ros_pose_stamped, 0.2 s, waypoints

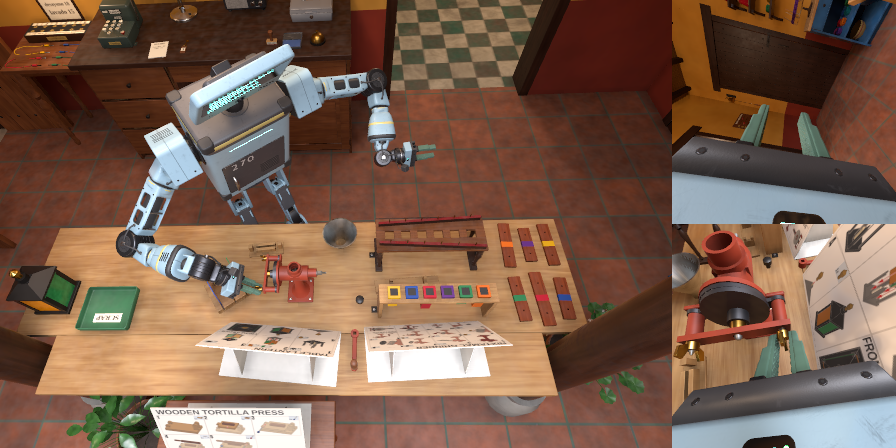R 491 -252 171, 50 54 -67, 80 -58 12, 15. L 401 645 181, 48 88 2, 0 3 -100, 42. Base. Camera 1105 -272 1454, -44 26 -86, 58 81 -5
right_pose: {position: {x: 0.4907, y: -0.2520, z: 0.1712}, orientation: {x: -0.804, y: -0.437, z: -0.381, w: 0.131}}
right_gripper: {position: 0.0148}
left_pose: {position: {x: 0.4012, y: 0.6446, z: 0.1812}, orientation: {x: -0.676, y: 0.177, z: -0.172, w: 0.694}}
left_gripper: {position: 0.0416}
base: {forward: 0.0000, left: 0.0000, turn_left: 0.000}

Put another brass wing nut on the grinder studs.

right_pose: {position: {x: 0.4916, y: -0.2516, z: 0.1702}, orientation: {x: -0.831, y: -0.380, z: -0.313, w: 0.260}}
right_gripper: {position: 0.0000}
left_pose: {position: {x: 0.4016, y: 0.6444, z: 0.1812}, orientation: {x: -0.679, y: 0.175, z: -0.174, w: 0.692}}
base: {forward: 0.0000, left: -0.0003, turn_left: 0.000}
